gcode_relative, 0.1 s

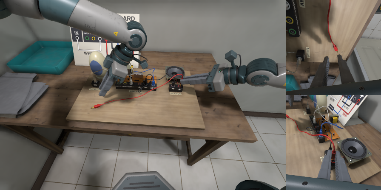R 544 -220 897, 49 67 -56, 81 -59 0, 11. L 487 150 910, -11 57 -82, -98 -18 1, 25. Camera 132 -6 1289, 65 -3 -76, -5 -100 0

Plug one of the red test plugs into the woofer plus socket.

T1 G91 G1 X0.6 Y-0.2 Z0.0 A0.4 B-0.4 C-0.2 S0.0
